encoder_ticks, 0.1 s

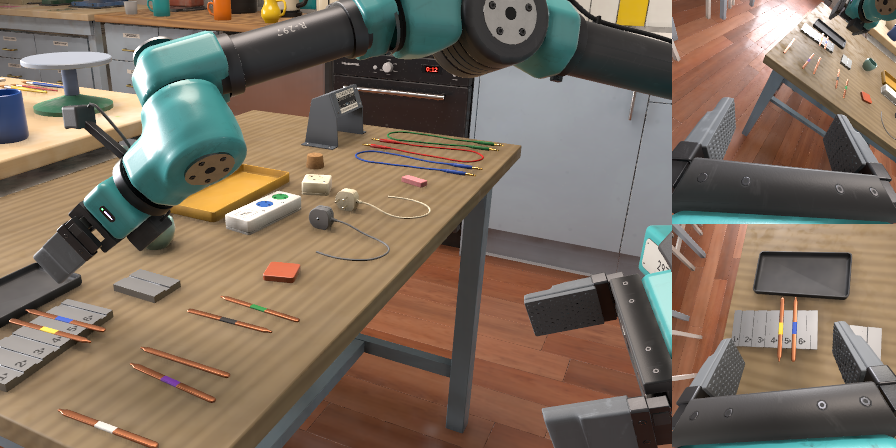R joints -17 75 35 120 -43 58, 915 30 919, 72 -18 -67, -24 -97 0, 94. L joints 32 25 140 137 54 6, 493 301 944, 91 -22 -36, -14 -96 25, 94. Camera 659 683 1214, -3 -92 -39, -100 3 1
1855,2898,2445,3415,1561,2709,94,2407,2330,3642,3609,2663,2111,94

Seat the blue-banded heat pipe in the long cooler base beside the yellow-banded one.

done
